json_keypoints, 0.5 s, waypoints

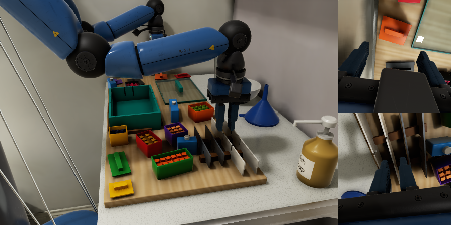R 619 -251 98, -1 0 -100, -100 7 1, 21. L 529 357 107, 0 0 -100, 0 -100 0, 94. Base. Camera 369 -827 445, 16 88 -45, 98 -18 -2
{"right": {"points": [620.5, -251.1, 217.6, 639.8, -251.9, 97.4, 598.9, -249.2, 97.8]}, "left": {"points": [529.5, 357.1, 226.8, 529.4, 300.1, 106.8, 529.4, 414.1, 106.8]}, "base": [0.0, 0.0, 0.000]}

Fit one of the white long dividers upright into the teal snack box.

{"right": {"points": [624.9, -255.3, 217.7, 644.9, -254.8, 97.6, 603.9, -255.0, 97.8]}, "left": {"points": [528.8, 357.3, 227.1, 528.8, 300.3, 107.1, 528.8, 414.3, 107.1]}, "base": [0.3, -0.2, 0.000]}
